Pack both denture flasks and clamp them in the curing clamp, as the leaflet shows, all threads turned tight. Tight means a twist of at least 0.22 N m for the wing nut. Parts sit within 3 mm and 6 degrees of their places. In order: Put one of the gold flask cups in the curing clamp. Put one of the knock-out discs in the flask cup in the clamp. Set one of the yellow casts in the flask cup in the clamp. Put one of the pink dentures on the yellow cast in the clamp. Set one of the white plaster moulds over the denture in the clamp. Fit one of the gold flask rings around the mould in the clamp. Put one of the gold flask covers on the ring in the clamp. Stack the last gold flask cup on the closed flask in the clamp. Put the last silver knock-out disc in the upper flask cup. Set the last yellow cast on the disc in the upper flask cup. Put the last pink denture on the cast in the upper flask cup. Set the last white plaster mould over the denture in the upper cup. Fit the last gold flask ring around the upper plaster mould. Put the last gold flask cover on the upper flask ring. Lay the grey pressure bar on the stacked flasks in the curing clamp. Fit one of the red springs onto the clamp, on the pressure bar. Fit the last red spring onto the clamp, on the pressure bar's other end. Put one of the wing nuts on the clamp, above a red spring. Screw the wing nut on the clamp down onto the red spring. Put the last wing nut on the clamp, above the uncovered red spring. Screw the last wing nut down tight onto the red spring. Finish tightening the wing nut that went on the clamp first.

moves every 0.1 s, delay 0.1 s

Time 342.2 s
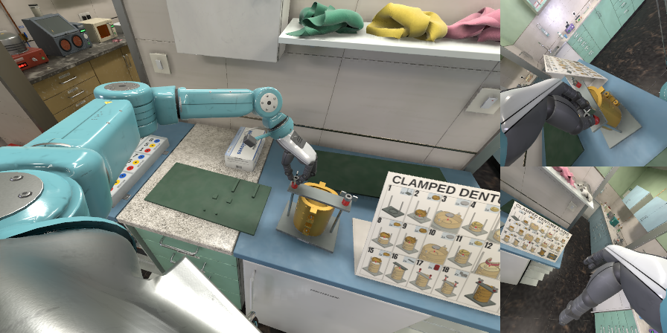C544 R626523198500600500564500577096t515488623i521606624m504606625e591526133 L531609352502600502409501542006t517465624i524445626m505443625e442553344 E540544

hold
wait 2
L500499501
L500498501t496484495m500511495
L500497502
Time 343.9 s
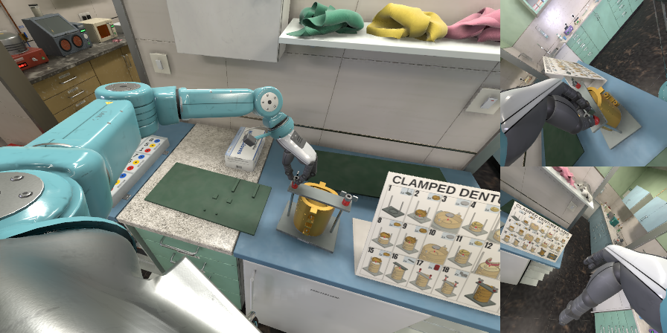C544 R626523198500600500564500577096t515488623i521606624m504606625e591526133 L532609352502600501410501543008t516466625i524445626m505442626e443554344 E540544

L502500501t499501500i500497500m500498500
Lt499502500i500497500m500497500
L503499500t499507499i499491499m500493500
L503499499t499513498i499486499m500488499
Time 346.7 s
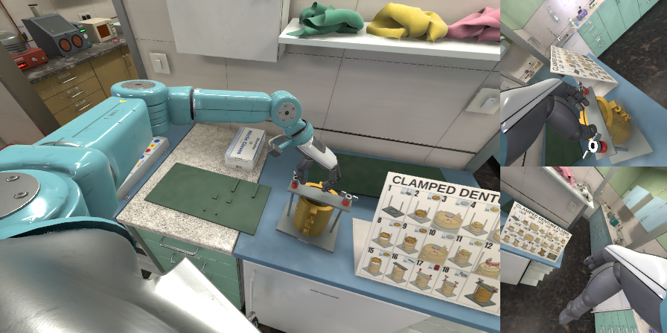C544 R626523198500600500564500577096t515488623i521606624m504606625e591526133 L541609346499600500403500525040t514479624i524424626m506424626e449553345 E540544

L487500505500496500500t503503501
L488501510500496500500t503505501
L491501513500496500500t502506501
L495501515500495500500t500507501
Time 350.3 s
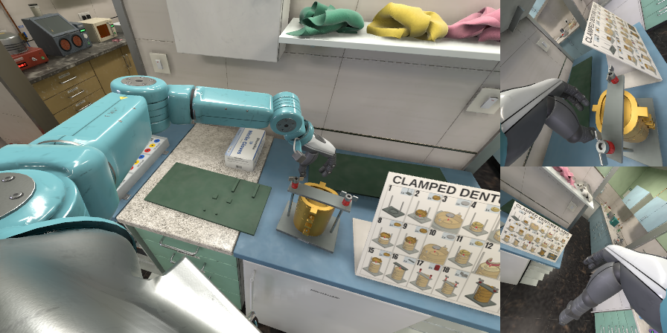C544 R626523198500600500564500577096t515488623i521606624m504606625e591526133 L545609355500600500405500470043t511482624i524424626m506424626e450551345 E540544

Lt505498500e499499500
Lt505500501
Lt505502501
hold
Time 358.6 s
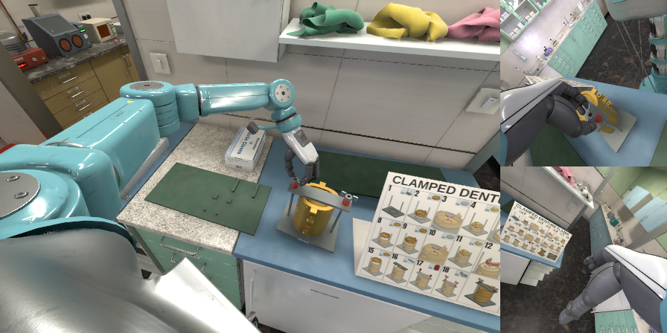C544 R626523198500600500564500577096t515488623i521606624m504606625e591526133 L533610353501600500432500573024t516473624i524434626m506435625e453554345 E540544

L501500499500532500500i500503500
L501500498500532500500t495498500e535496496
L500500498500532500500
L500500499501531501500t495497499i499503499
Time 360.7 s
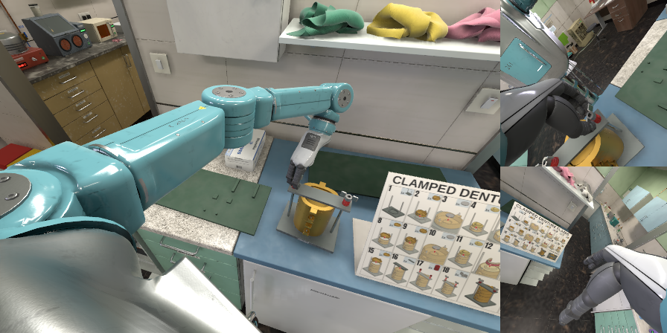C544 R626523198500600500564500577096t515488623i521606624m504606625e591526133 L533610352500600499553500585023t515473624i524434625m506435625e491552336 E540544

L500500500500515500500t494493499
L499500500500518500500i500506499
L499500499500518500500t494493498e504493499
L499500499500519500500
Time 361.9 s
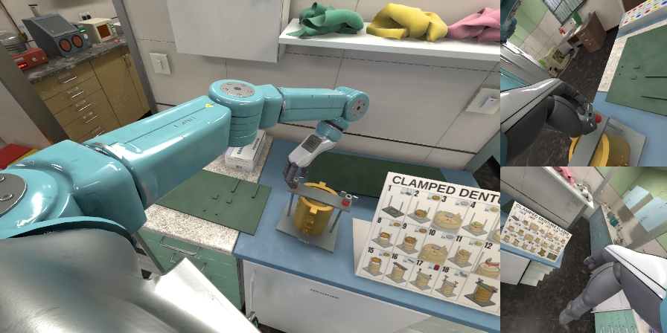C544 R626523198500600500564500577096t515488623i521606624m504606625e591526133 L532610352500600499580500560023t516473625i524434626m506435625e493550335 E540544

Li500508498
hold
Lt490491497i500507498m500498500
L500500501500494500500t490494497i500504498m500497500
L500500501500483500500m500497500
L501499500500475500500
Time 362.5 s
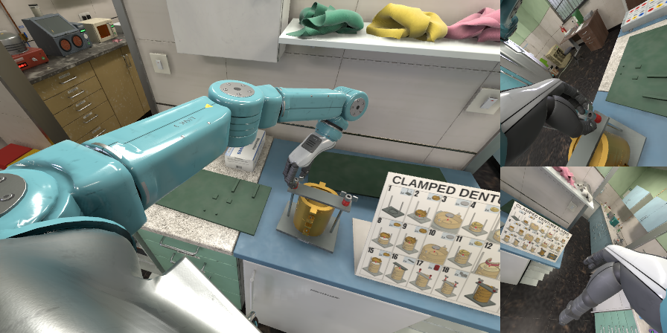C544 R626523198500600500564500577096t515488623i521606624m504606625e591526133 L532610352500600499578500563024t515472624i524434625m506433625e493550335 E540544

L502498500500472500500t493496498i500502499
L502496500500473500500t496497499
L501495500500475500500t498499500i500500501e485497508
L501493500500480500500t501500500i500496501
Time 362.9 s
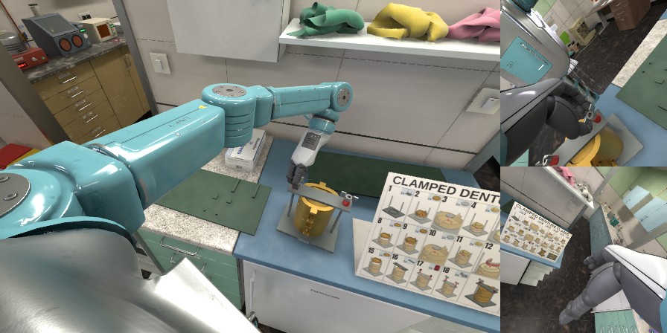C544 R626523198500600500564500577096t515488623i521606624m504606625e591526133 L533609352500600499548500588021t508470623i524436624m506432625e490552336 E540544

L500491501500485500500t502501500i500496501
L500493501500491499500t506504502
Lt506504502
Lt505504501i500499500
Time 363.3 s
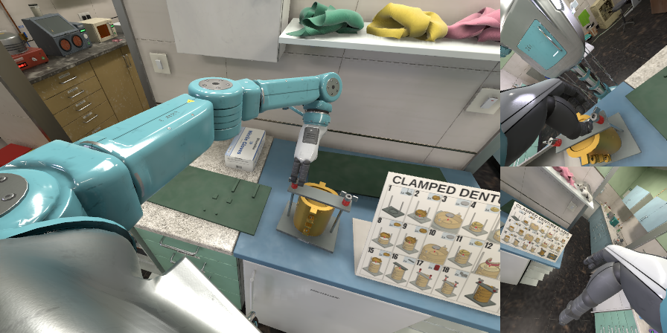C544 R626523198500600500564500577096t515488623i521606624m504606625e591526133 L533606352501600500526500597024t510471623i524433625m506432625e485550339 E540544

hold
Lt501498500i499500500m500502500
L500492499500496500500m500501499
L501481499500491500500t500492499i499503500m500503499
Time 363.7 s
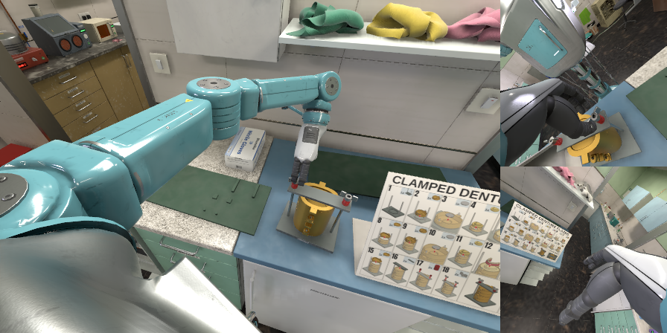C544 R626523198500600500564500577096t515488623i521606624m504606625e591526133 L533606352501600500525500597026t515474624i524432625m506432625e484550339 E540544

L502474499500483500500t500499500i500502500m500502500
L504473498500476501500t500496499m500502500
L508475497499472500500t500503500m500500501
L511478496499470500500t500502500i500501500e477490506
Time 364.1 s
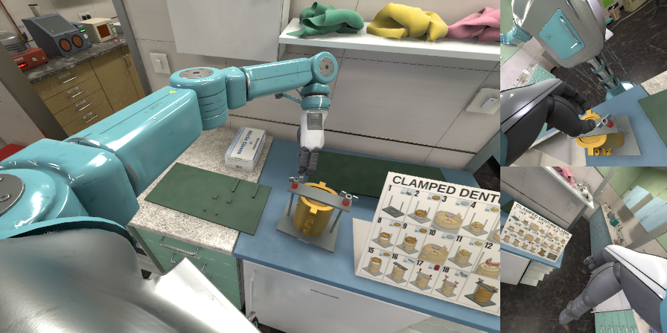C544 R626523198500600500564500577096t515488623i521606624m504606625e591526133 L535595352501600500497500600020t515469624i523434625m506435625e478547342 E540544

L513482494500470500500
L514484493500470500500
L515486492499470500500
L516488493499470500500
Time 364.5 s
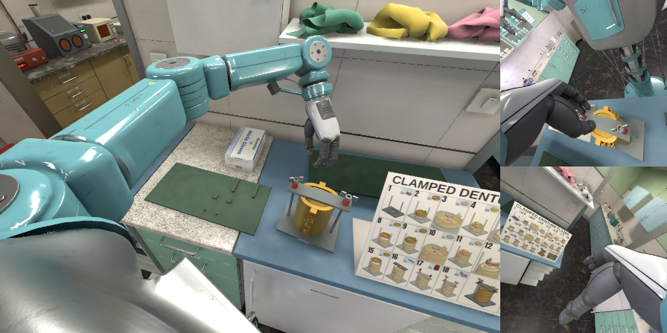C544 R626523198500600500564500577096t515488623i521606624m504606625e591526133 L540588349500600501455500589022t515472624i523435625m506434626e469543344 E540544

L517491493500470500500
L518493492500470500500e487491502
L518494491499470500500
L518495492499470499500
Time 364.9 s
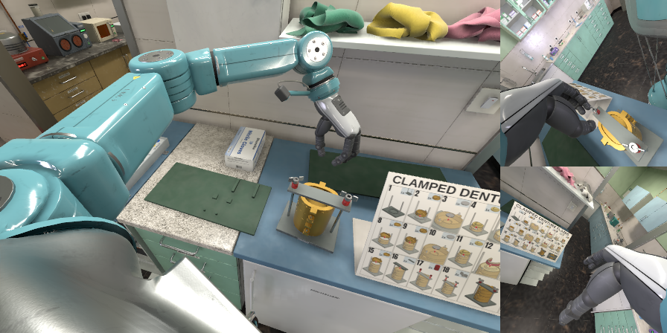C544 R626523198500600500564500577096t515488623i521606624m504606625e591526133 L547584346500600501421499562022t515472624i523435625m506434626e463541345 E540544

L518498492500470499500
L519500491500470500500
L518504491499470500500
L518508492499470500500
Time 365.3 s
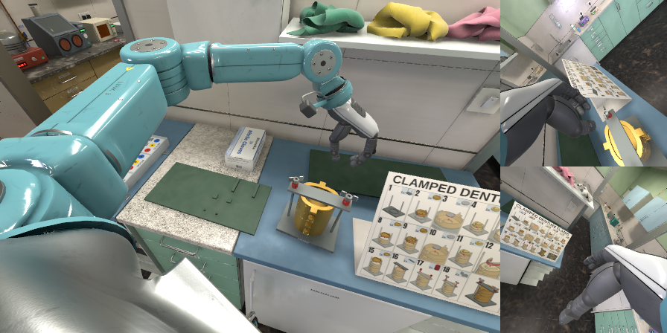C544 R626523198500600500564500577096t515488623i521606624m504606625e592526133 L555583342500600500403500522022t515472624i523435625m506434626e461537345 E540544

L515514493500470500500
L512517494500470499500e512493499
L510520496500469499500e514496499
L508522497500469500500
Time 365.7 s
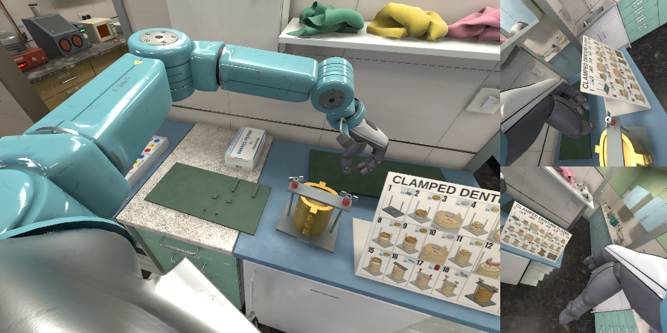C544 R626523198500600500564500577096t515488623i521606624m504606625e591526133 L561589339500600500402500479022t515472624i523435625m506434626e465534345 E540544

L505524498500471500500
L503524499500474499500
L501520499500480499500
L500515499500487500500
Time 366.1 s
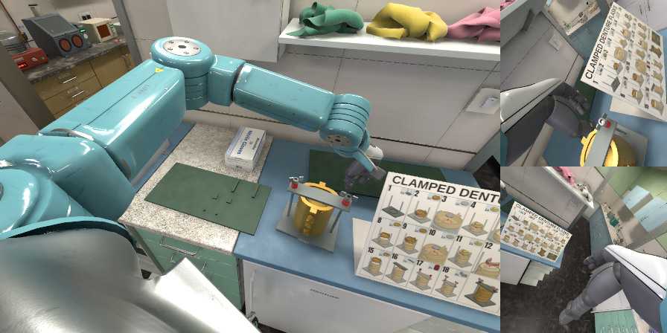C544 R626523198500600500564500577096t515488623i521606624m504606625e591526133 L563600339500600500418500443022t515472624i523435625m506434626e472537344 E540544

L500509500500494500500
L500504500500498500500
hold
L500500500
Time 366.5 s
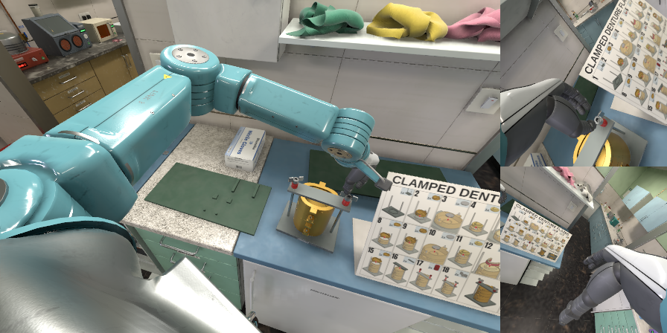C544 R626523198500600500564500577096t515488623i521606624m504606625e591526133 L563603338500600500423500436022t515472624i523435625m506434626e475539343 E540544

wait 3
L500501500500502500500
L500503500500505500500
L499507501500505500500
L499509501499503500500
L500511500499502501500
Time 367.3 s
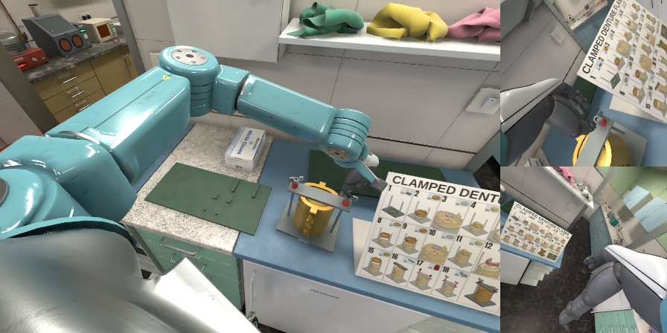C544 R626523198500600500564500577096t515488623i521606624m504606625e591526133 L563604339500600500420500440022t515472624i523435625m506434626e474540343 E540544

L500511500500502500500
L500510499500503500500
L500508500500504500500e500500500
L501504500500510500500
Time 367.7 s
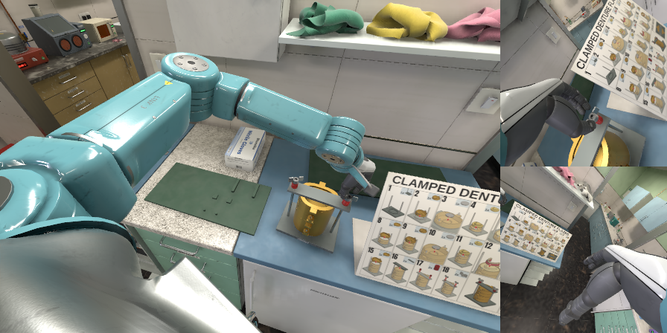C544 R626523198500600500564500577096t515488623i521606624m504606625e591526133 L563609339500600500418500443022t515472624i523435625m506434626e474543343 E540544

L501501501500517500500
L500500501500523500500
L500500500500528500500
L501500500500530500500
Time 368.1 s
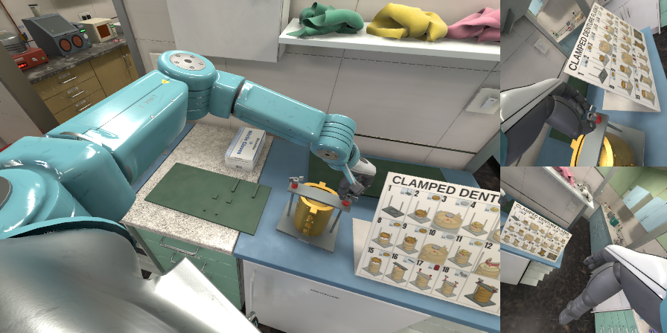C544 R626523198500600500564500577096t515488623i521606624m504606625e591526133 L563610339500600500407499463022t515472624i523435625m506434626e472542344 E540544

L502500500500531499500
L502499501500531499500
L501499501500531500500t499499500
L501500500500532500500t497498500i501500500
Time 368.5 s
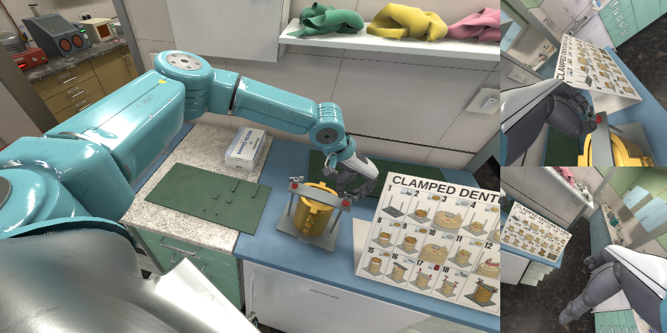C544 R626523198500600500564500577096t515488623i521606624m504606625e591526133 L564610339500600500400500506024t518473624i523434625m506434626e471542344 E540544

L501500499500532500500m500501499
L501500499500532500500t496495499i500502500m500503499
L501501499500532500500t497493498i500504499m500503499
L501501498500532500500i500504499e528506490
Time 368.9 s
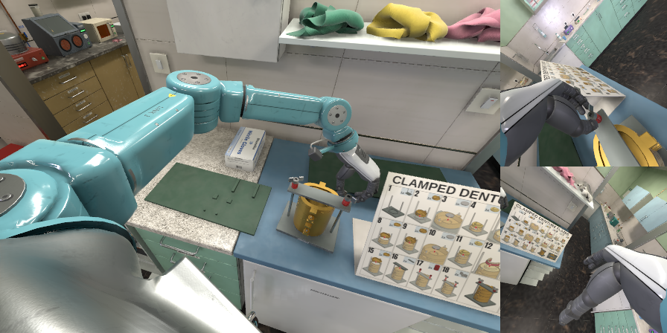C544 R626523198500600500564500577096t515488623i521606624m504606625e591526133 L564610339500600500413500549023t519473625i524433626m506435625e476550342 E540544

L501500498501532500500t496495499i500503499
L501500498501532500500t496496499
L500500498500531500500t496497499m500499500
L500501498500527501500
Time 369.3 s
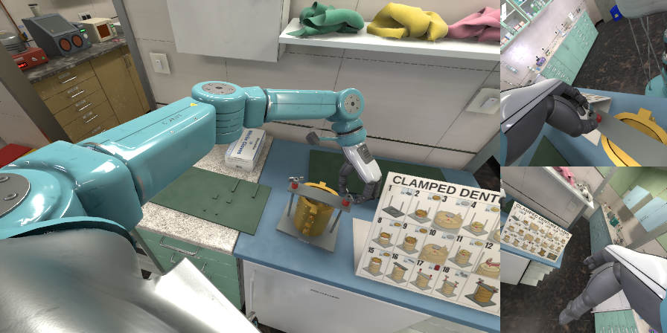C544 R626523198500600500564500577096t515488623i521606624m504606625e592526133 L565609338500600500443500582022t519472624i523433625m506437625e488552337 E540544

L500500499501521501500
L500500499501513500500t496495499
L499500499501506500500t496493499i500504500m500502500
L499500500500503501500t496492498i500505499
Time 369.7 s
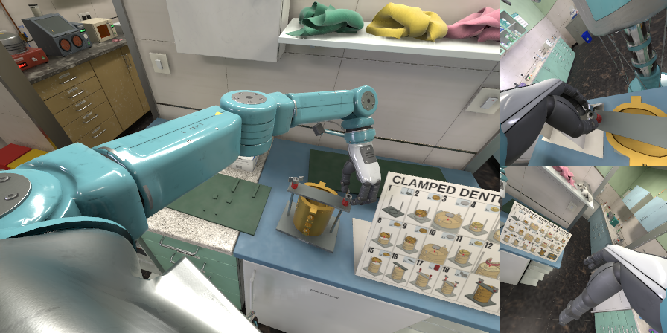C544 R626523198500600500564500577096t515488623i521606624m504606625e591526133 L565610338500600500469500595023t520472624i523433625m506436625e499552330 E540544

L500500500500503501500
L500501499500503500500t496495499i500505499
L499500499501503500500t496496499i500504499m500499500
Lt495497499i501503499m500498500
